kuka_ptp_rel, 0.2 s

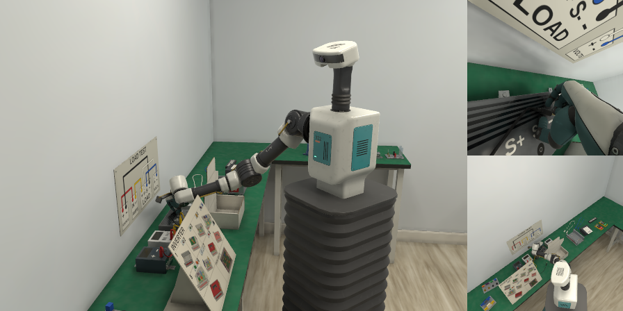R joints 16 39 52 -6 -75 69, 325 -684 60, -29 -6 -96, 6 -100 4, 11, tips 17 28 106, 17 66 108, 7 44 73, -10 40 64, -21 39 58. Torso joints 451. Base. Camera 1105 1036 920, -52 -80 -30, -84 54 -1

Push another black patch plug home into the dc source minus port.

SET_ring({ring_x 0.1, ring_y 0.6, ring_z 1.6})
SET_little({little_x -0.2, little_y -0.2, little_z 1.6})
